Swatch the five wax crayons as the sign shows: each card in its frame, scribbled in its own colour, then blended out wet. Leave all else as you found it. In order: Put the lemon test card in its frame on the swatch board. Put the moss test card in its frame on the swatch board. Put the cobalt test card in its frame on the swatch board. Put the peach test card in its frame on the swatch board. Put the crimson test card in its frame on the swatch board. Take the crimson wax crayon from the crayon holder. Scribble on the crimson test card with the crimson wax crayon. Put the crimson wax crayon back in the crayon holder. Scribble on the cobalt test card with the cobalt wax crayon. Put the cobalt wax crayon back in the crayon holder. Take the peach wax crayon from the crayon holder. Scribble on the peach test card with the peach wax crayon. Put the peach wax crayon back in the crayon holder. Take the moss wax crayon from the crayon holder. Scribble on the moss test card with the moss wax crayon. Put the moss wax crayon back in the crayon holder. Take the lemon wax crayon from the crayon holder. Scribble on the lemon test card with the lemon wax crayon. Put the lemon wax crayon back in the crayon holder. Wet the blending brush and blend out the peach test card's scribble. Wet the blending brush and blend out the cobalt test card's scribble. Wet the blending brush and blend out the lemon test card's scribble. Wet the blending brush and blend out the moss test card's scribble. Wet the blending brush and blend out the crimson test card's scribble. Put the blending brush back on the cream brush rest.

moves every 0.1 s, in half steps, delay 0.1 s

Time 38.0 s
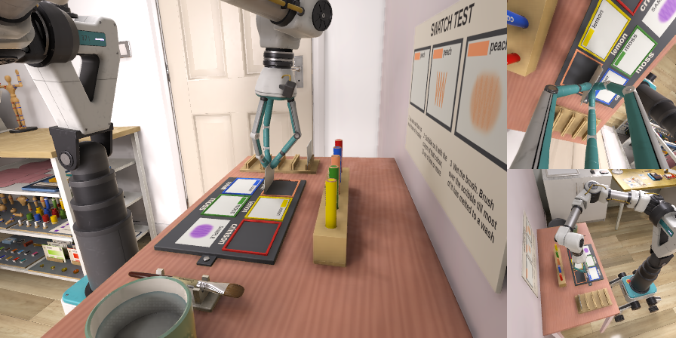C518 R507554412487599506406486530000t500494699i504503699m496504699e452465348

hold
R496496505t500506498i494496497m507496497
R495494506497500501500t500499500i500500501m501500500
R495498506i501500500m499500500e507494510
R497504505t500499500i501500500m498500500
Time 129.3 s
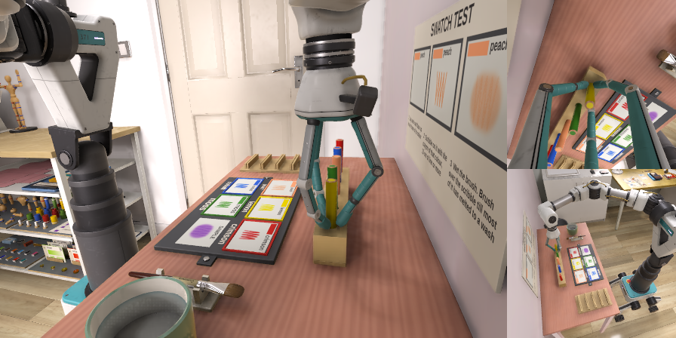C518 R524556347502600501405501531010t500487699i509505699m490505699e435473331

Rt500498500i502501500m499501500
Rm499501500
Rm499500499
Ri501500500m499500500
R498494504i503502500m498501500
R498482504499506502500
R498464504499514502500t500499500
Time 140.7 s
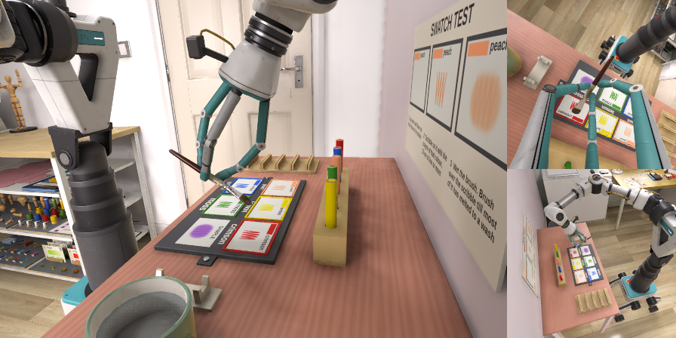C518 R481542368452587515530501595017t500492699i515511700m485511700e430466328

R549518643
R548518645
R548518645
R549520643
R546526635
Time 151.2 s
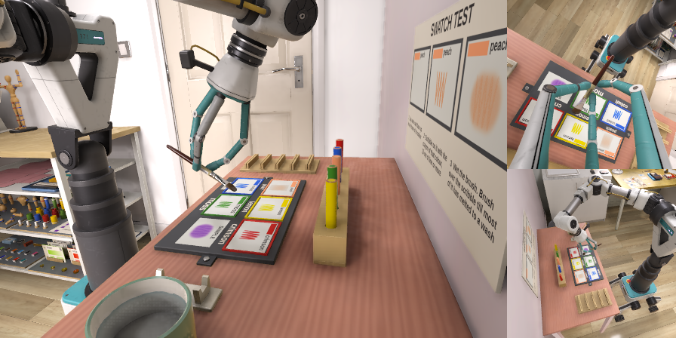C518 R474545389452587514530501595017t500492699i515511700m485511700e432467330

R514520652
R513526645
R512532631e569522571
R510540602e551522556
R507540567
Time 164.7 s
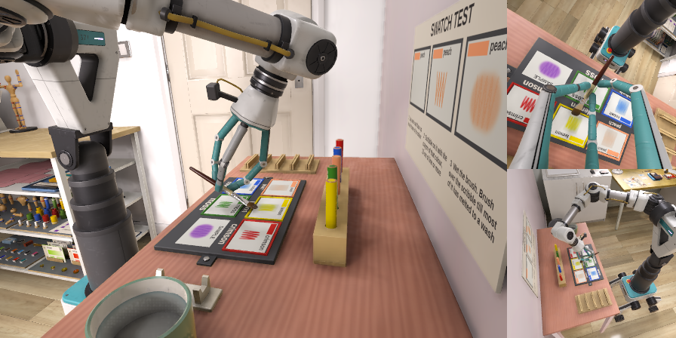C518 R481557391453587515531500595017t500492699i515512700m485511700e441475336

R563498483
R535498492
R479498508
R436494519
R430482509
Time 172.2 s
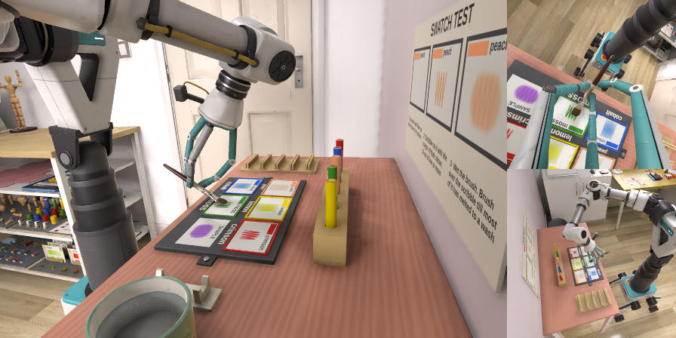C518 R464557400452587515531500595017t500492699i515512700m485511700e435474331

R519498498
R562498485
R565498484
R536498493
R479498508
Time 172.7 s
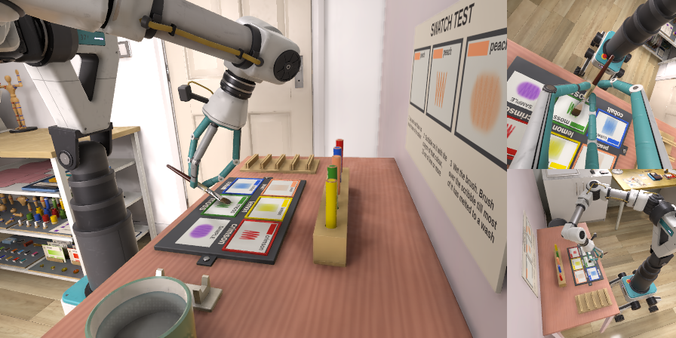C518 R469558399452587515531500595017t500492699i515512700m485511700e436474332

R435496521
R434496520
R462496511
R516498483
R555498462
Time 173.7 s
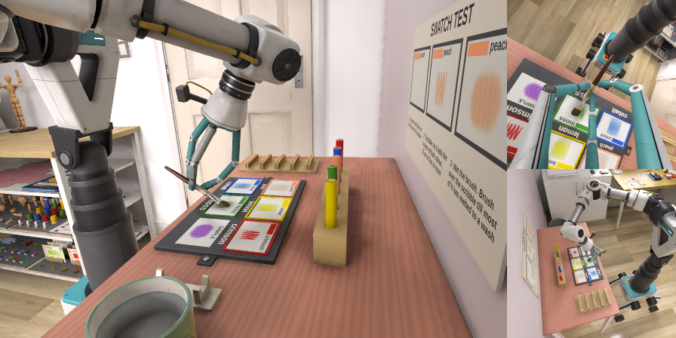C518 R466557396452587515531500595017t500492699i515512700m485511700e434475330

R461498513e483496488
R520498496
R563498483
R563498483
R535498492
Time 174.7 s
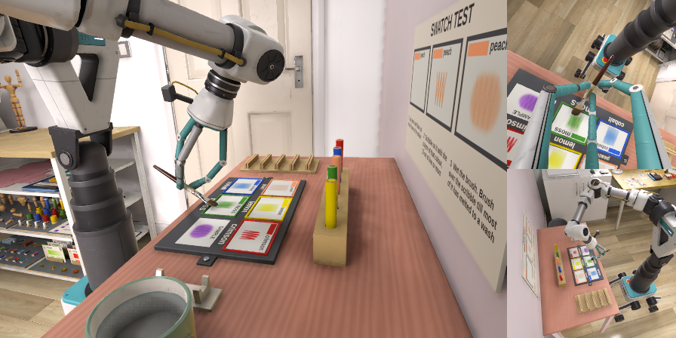C518 R460556397453587515531500595017t500492699i515512700m485511700e431474328

R499458407
R508458378
R513458365e436482466
R513458361e444478474
R513458361
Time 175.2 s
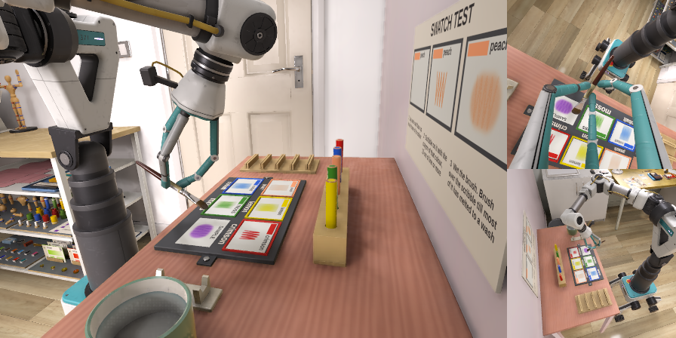C518 R460549377453587516531500595017t500492699i515512700m485511700e419470322

R514458359
R513460361
R514460359
R514460359
R513466361
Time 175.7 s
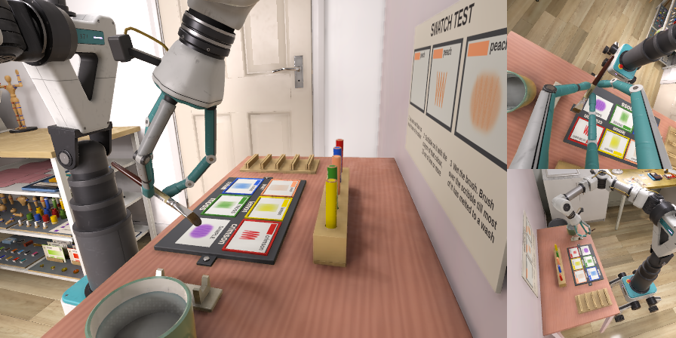C518 R463541348453587516531500595017t500492699i515512700m485511700e411467318

R513474367
R511482390
R506488419
R503492455
hold
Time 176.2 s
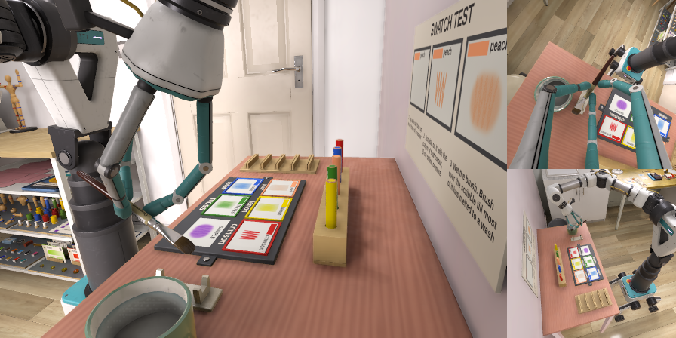C518 R465537325453587516531499595017t500492699i515512700m485511700e410466318

R500496496
hold
hold
hold
R496498498
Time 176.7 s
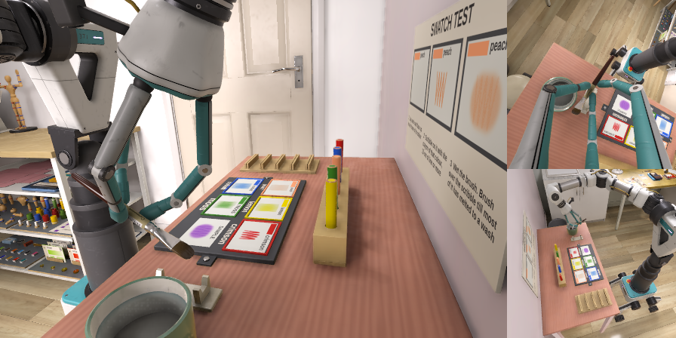C518 R465537323452587515531500595017t500492699i515512700m485511700e410466318

R486500469
R476504438
R473518424
R474534431
R481554450e499520497
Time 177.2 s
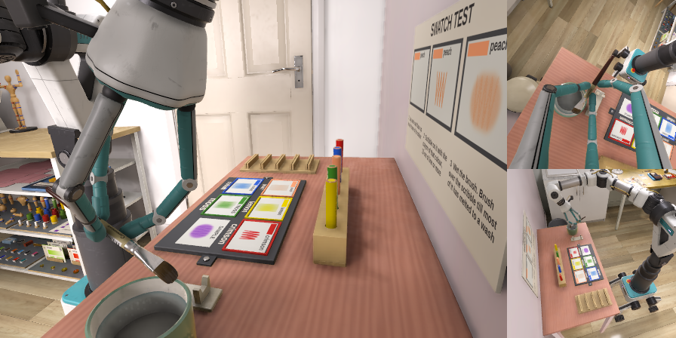C518 R462539315453587516531500595017t500492699i515512700m485511700e408466317

R488564468e504520500
R496554498
R504534520
R501516512
R495504491
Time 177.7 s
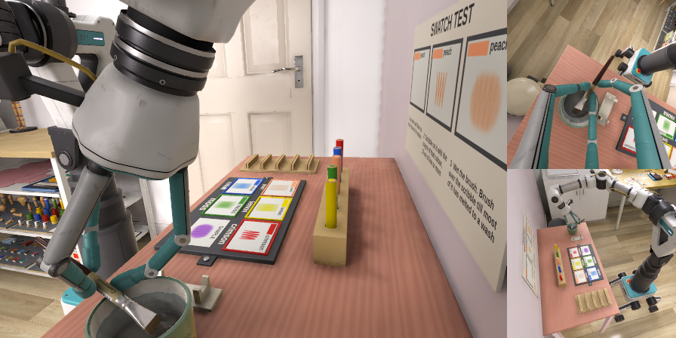C518 R461549311452587515531500595017t500492699i515512700m485511700e408469317

R497500497
R502498514
R500496509
R497496492
R495496496
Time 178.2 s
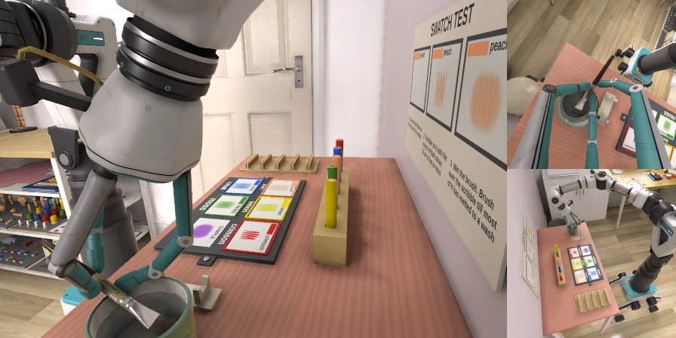C518 R461550311452587515531500595017t500492699i515512700m485511700e408470317

R501498512
R501496512
R497492497
R494476493
R497456501
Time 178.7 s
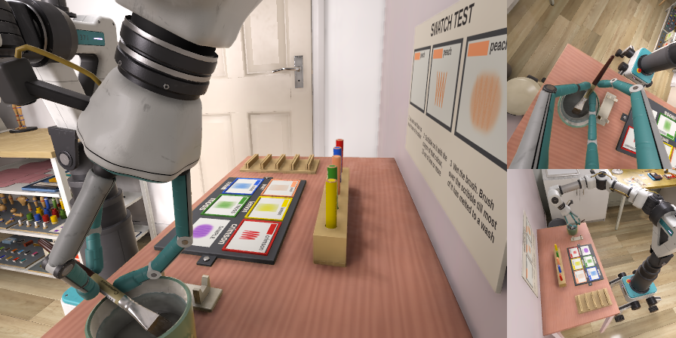C518 R461549310452587515531500595017t500492699i515512700m485511700e408470317

R505432527
R512420550
R524436582
R533464610
R541496627e543498517
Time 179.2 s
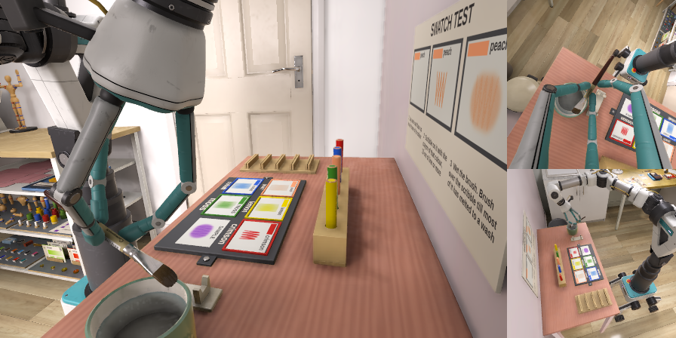C518 R463538317453587515531500595017t500492699i515512700m485511700e408466317

R546516634
R548530634
R551538633
R552542632
R553542630
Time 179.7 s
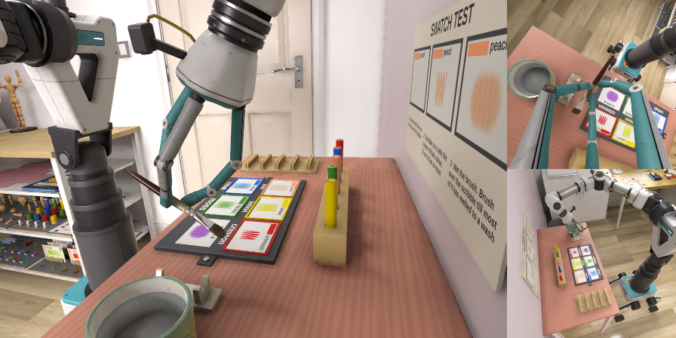C518 R473542343452587515531501595017t500492699i515512700m485511700e418467321

R548548621
R543552608
R531552580
R519546555
R508530530
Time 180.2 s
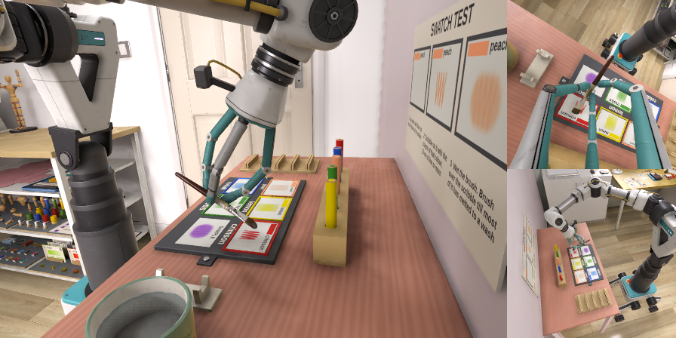C518 R482552364452586515531501595017t500492699i515512700m485511700e431472329

hold
hold
hold
hold
R497506501e504502502
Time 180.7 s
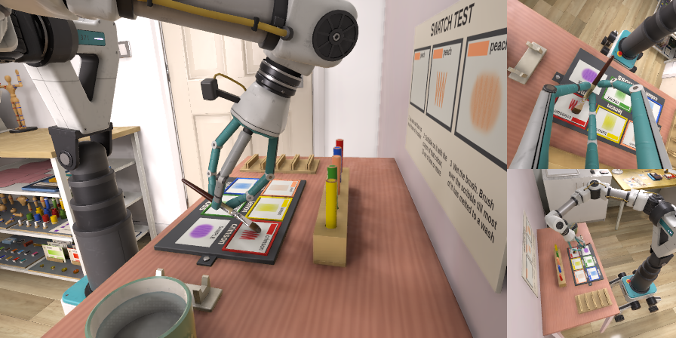C518 R483555366452587515531500595017t500492699i515512700m485511700e433474330

R492514503e500504500
R463514514e479504484
R433508522e457502469
R433502522e457502469
R461496513e474500484
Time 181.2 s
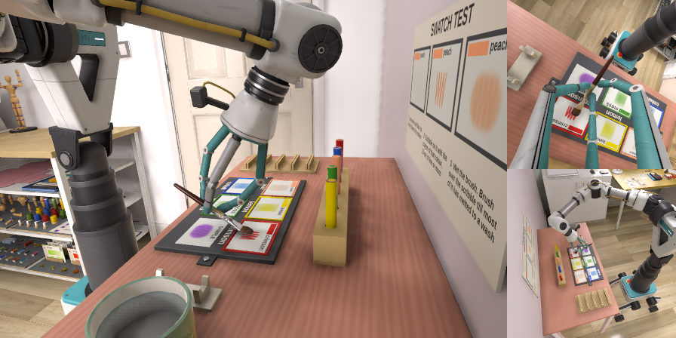C518 R477558368452587515531500595017t500492699i515512700m485511700e431474328

R517496497e515500511
R562498485502500501500
R563498483
R535498492
R479498508
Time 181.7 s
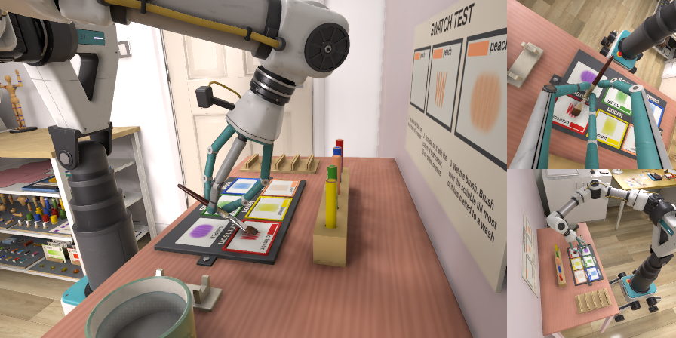C518 R482558366452586516531500595017t500492699i515512700m485511700e432474329

R435496521
R435498521
R462496511
R514498484
R555498462
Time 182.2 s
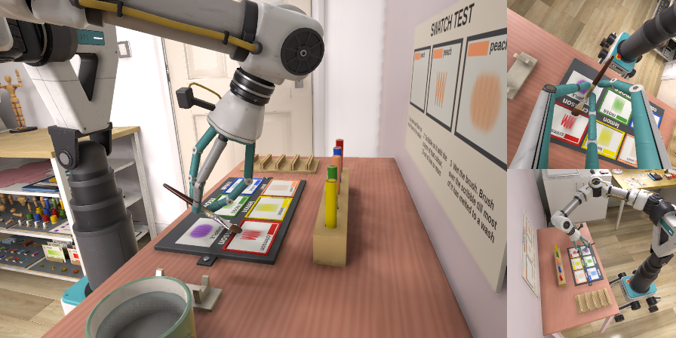C518 R474557369453587516531500595017t500492699i515512700m485511700e427474326

R556498460
R531498477
R477496503
R434496520
R433496522
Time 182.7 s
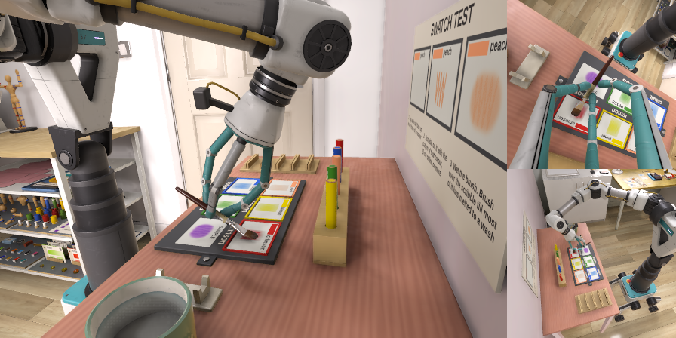C518 R480558364452586516531500595017t500492699i515512700m485511700e431475328

R461498513
R519498498
R562498485
R565498484
R536498493
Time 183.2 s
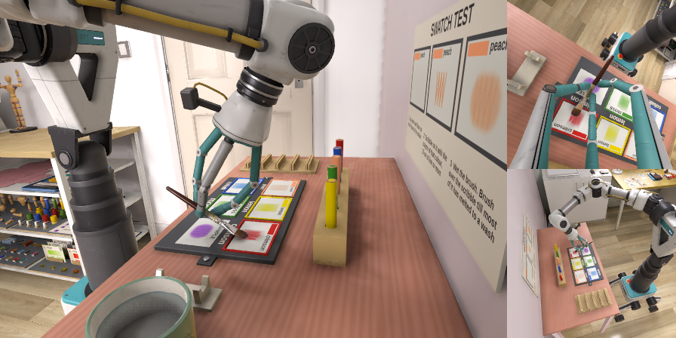C518 R479558364453587516531499595017t500492699i515512700m485511700e428475326

R479496508
R434494518e456488471
R429482507e448486465
R449468487499500497500
R475468460495500487500
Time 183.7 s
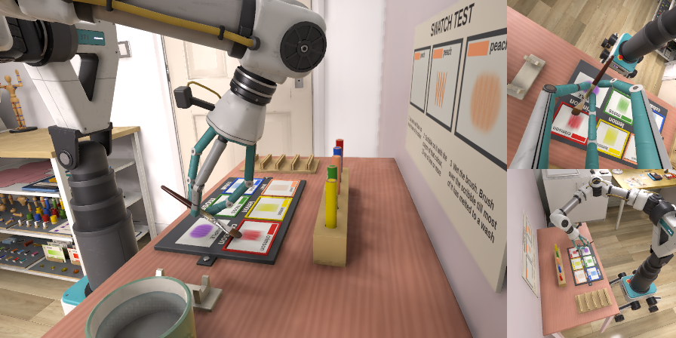C518 R473557364453587516531500595017t500492699i515512700m485511700e426474325

R487474437492500474500
R491482423490500465500
R493486415488498459500
R494488412487498457500
R497490411485498456500
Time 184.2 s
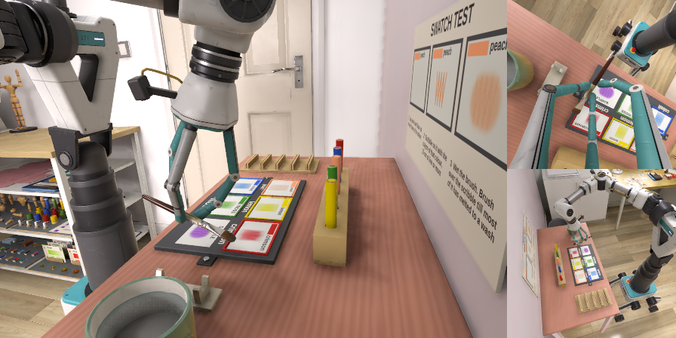C518 R472553353467594511531499595017t500492699i515512700m485511700e411470318

R495490410486498454500
R495498414485498456500
R496516428488498464500
R496536447492500474500
R496546470495500487500e465514495
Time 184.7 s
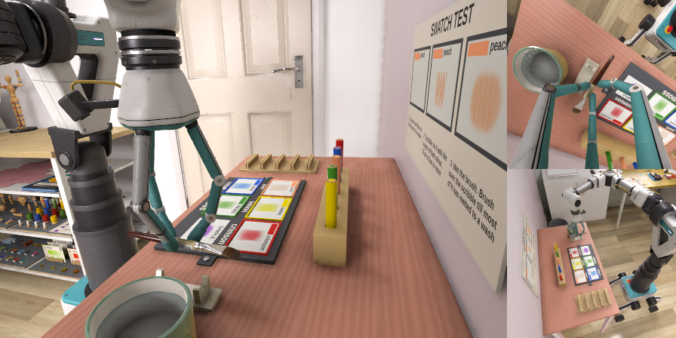C518 R473554333498600501529500596017t500492699i515512700m485511700e389471312

R498544486e486510498
R497530497
hold
hold
hold
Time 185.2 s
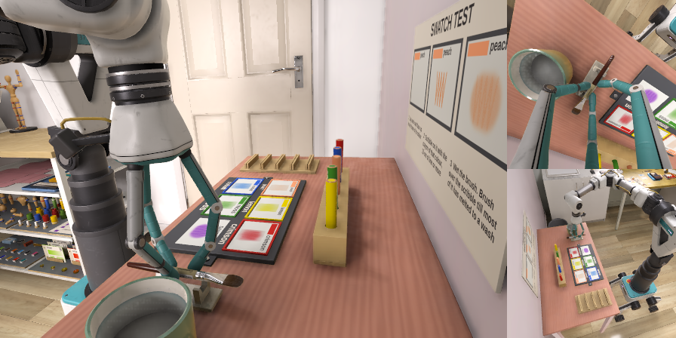C518 R473561330502600499529500596017t500492699i515512700m485511700e385473312

hold
hold
R500504504493500501500
R500512504487500505500
R502514505487500505500
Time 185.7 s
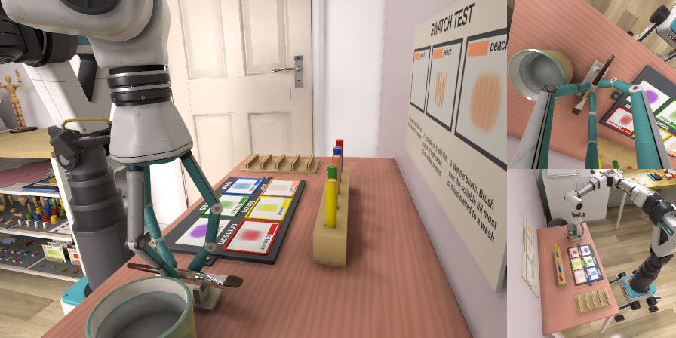C518 R473562330502600498529501596017t500492699i515512700m485511700e386473312

R500512504
R499506502496500500500
hold
R499498502
hold
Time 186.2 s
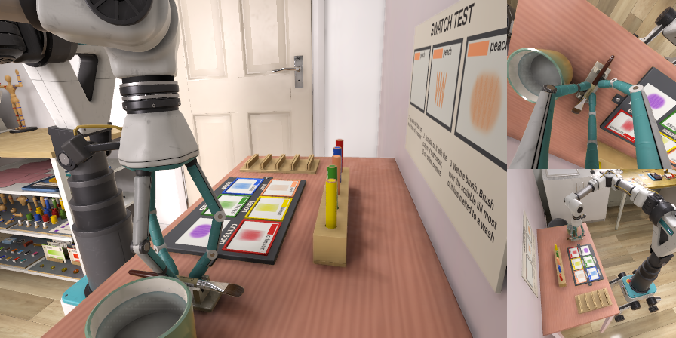C518 R473564330500600493529507595017t500492699i515512700m485511700e389472312

hold
Rt500497499i503502500m497502500
Ri504502500m496502500
Ri504502500m496502500
Rt500496500i502500500m499500500
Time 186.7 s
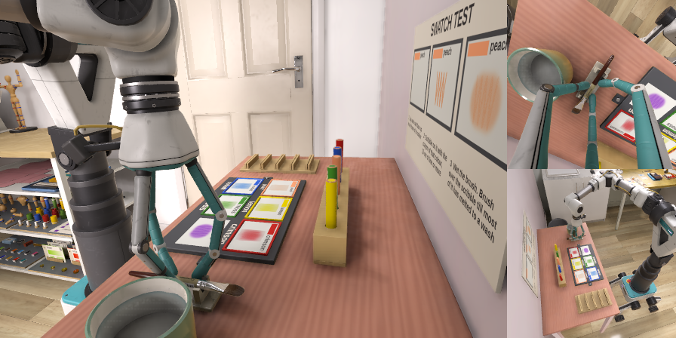C518 R473564330500600493529507595024t500489698i518513700m482513700e389472312

Rt500494501i499499500m500499500
Rm501498500
hold
hold
hold
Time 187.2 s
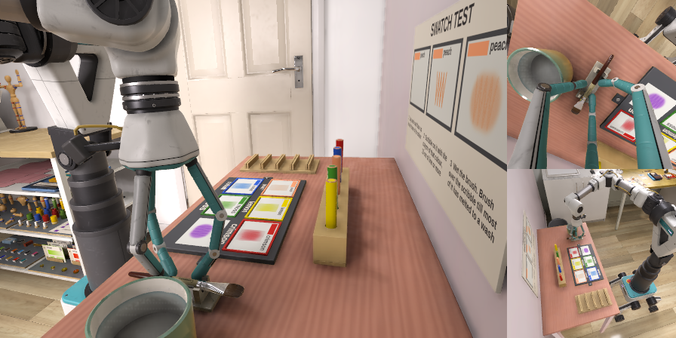C518 R473564330500600493529507595026t500483699i517513700m483512700e389472312

R499482506m499500500
R500464509
R499434511
R497412512i501499500
R487394518m499499500
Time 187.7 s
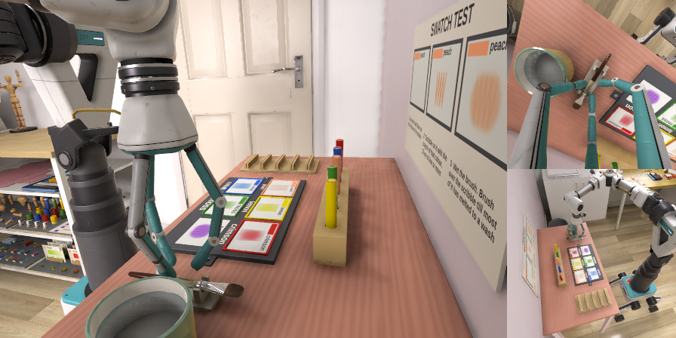C518 R473558331500600493529507595027t500483699i517512700m482512700e388471312

R479384526t500499500e482468501
R471380535i501500500
R466384540
R468402536
R474426528
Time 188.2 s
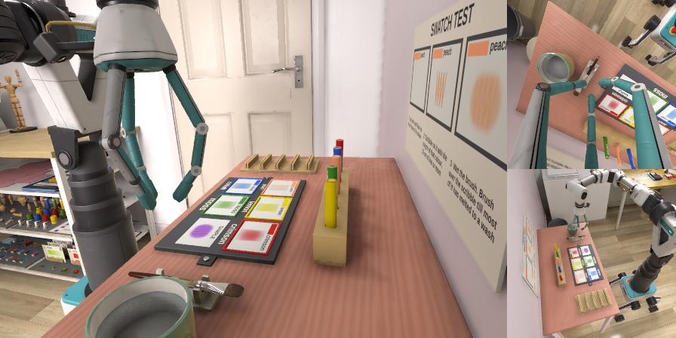C518 R469536336501600493529507595028t500482699i519512700m481511700e385466312

R484456517
R493476510
hold
hold
hold
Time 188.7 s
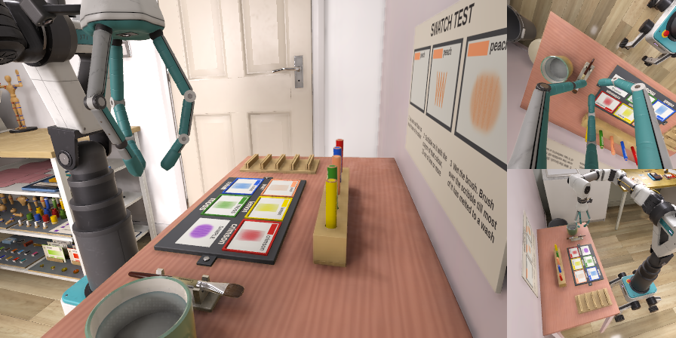C518 R467529338500600493529507595028t500482699i519512700m481511700e383464313

hold
hold
hold
hold
hold
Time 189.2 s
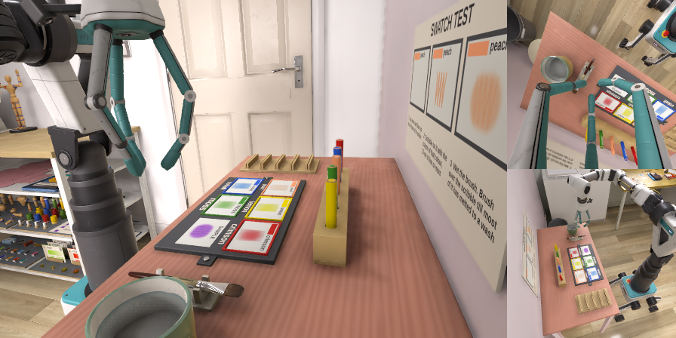C518 R467529338500600493529507595028t500482699i519512700m481511700e384464313

hold
hold
hold
hold
hold
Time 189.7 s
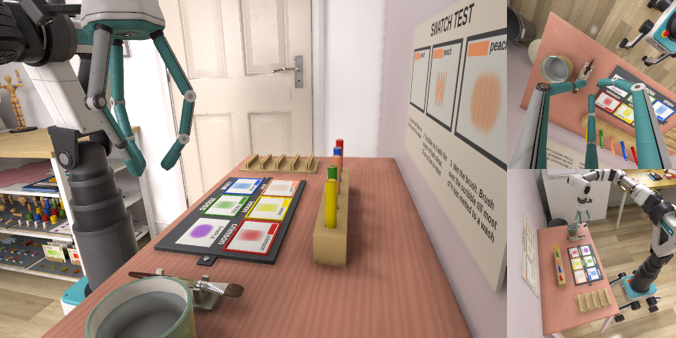C518 R467529338500600493529507595028t500482699i519512700m481511700e384464313

hold
hold
hold
hold
hold
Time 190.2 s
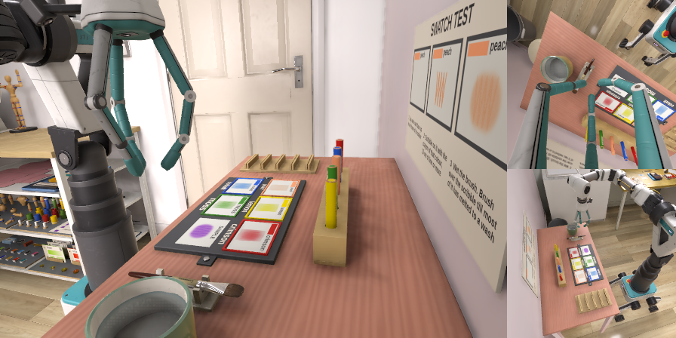C518 R467529338500600493529507595028t500482699i519512700m481511700e384464313

done
